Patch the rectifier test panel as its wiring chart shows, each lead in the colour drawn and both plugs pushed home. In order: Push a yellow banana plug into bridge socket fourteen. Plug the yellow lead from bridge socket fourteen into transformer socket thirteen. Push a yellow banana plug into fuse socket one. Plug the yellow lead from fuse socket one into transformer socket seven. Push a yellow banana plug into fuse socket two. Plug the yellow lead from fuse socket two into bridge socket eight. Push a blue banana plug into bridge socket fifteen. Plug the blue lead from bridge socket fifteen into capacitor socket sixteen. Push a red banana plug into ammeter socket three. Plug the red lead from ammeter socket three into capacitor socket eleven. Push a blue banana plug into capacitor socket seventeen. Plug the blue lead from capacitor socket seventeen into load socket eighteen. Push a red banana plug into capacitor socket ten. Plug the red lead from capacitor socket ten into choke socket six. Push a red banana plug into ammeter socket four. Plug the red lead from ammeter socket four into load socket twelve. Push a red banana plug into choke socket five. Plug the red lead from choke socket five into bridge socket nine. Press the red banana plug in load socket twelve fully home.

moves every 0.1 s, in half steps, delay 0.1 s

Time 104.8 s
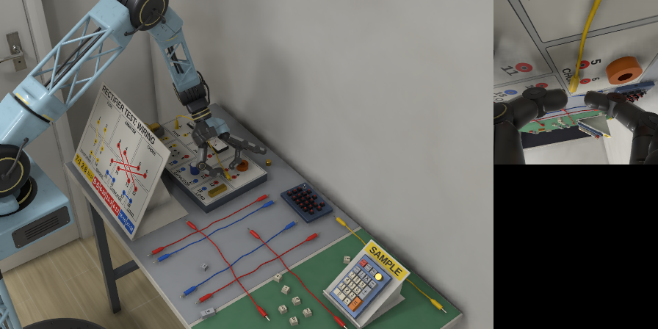C541 R488823617540580455587481545019t500478657i530623658m500520660r470623658e437668596

hold
R500498500
hold
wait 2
R502510501
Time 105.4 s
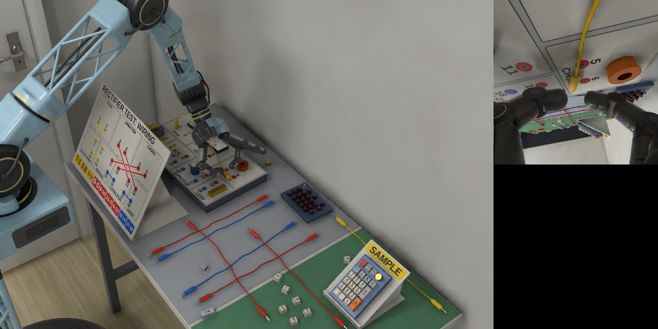C541 R488823617540580455587481545019t500478657i530623658m500520660r470623658e437668595

R504520501
R504526499
R503522499
R498514499
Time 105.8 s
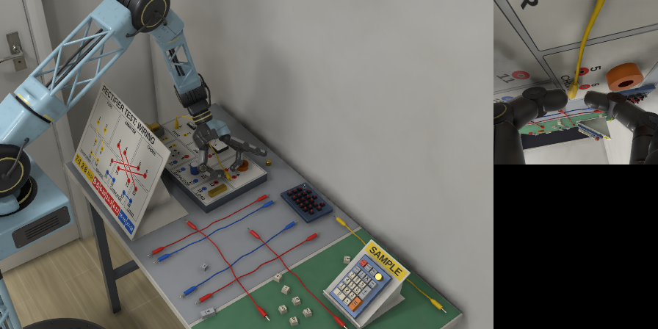C541 R489827617540579455587481545019t500478657i530623658m500520660r470623658e438671597

Rt500501501m500498500
Rt500504501m500495500
Rm500495500
Rm500495500
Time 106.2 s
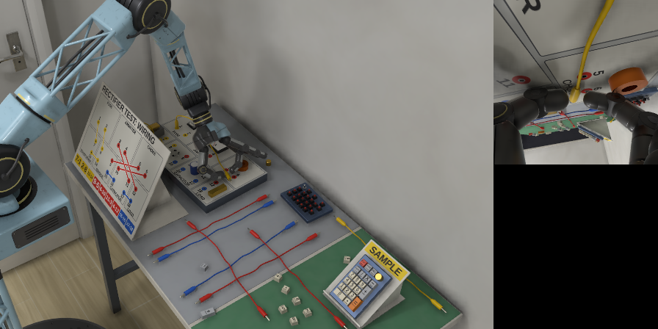C541 R488827617540580454588482545014t500480657i530623658m500517660r470623658e438671597

Rt500503501m500495500
Rt500503501m500495500
Rt500503501m500495500
Rt500504501m500495500
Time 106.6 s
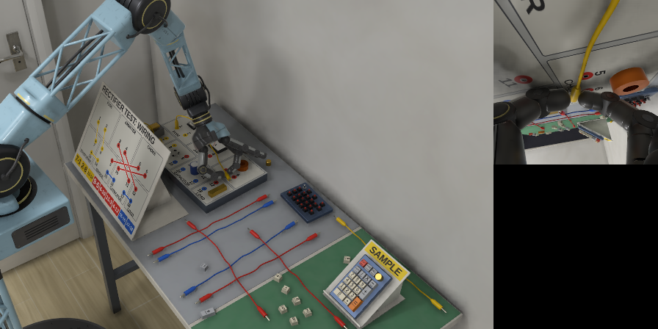C541 R488827617540580455587482545006t500482657i530623658m500512660r470623658e438671597

Rt500504500m500500499e507508498
Rt500501500
R506508502t500506496i500499500m500488493r500499500
Rt500513493i500496503m500477486r500496503
